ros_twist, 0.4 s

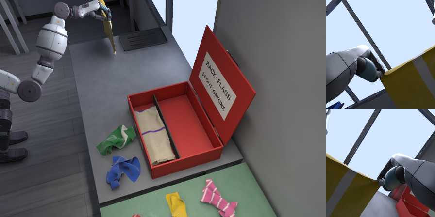R 926 -86 308, 62 0 -78, 78 1 62, 0, tips 19 56 150, 28 67 154, 6 66 153. L 928 162 307, 61 1 -79, -79 0 -61, 0, tips 16 -54 151, 30 -60 154, 5 -64 155. Base. Camera 778 -1537 1254, 20 59 -78, 95 -32 0

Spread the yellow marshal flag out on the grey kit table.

right_twist: {linear: {x: 0.000, y: 0.000, z: 0.000}, angular: {x: 0.00, y: 0.00, z: 0.00}}
right_gripper: {position: 0.000}
right_thumb: {thumb_x: 0.000, thumb_y: 0.000, thumb_z: 0.000}
right_index: {index_x: 0.000, index_y: 0.000, index_z: 0.000}
right_middle: {middle_x: 0.000, middle_y: 0.000, middle_z: 0.000}
left_twist: {linear: {x: 0.000, y: 0.000, z: 0.000}, angular: {x: 0.00, y: 0.00, z: 0.00}}
left_gripper: {position: 0.000}
left_thumb: {thumb_x: 0.000, thumb_y: 0.000, thumb_z: 0.000}
left_index: {index_x: 0.000, index_y: 0.000, index_z: 0.000}
left_middle: {middle_x: 0.000, middle_y: 0.000, middle_z: 0.000}
cmd_vel: {linear: {x: 0.007, y: 0.041}, angular: {z: 0.000}}
